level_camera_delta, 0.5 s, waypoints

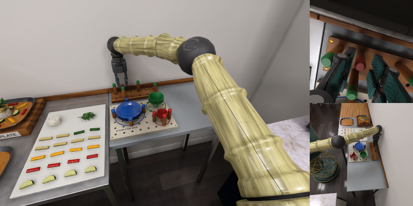R -204 475 783, 1 100 0, 97 -1 24, 32. Base. Head -4 39. Camera 550, 0 63 78, 100 0 0

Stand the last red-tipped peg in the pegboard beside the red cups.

R499499499500501500468 B500500500
